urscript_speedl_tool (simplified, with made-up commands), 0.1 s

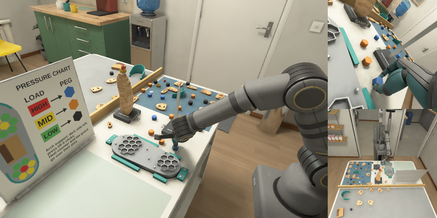R 85 576 565, 0 100 0, 12 0 99, 9, tips 13 24 104, 13 53 105, 5 37 58. Base. Camera 596, 4 58 82, 100 -7 0

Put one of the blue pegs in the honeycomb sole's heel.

speedl(in_tool([0.001, 0.000, -0.070, 0.00, 0.00, 0.00]), a=5)
rq_move(255)
set_thumb([0.000, 0.000, 0.000])
set_index([0.000, 0.000, 0.000])
set_middle([0.001, 0.001, -0.031])
set_base([0.000, 0.000, 0.00])
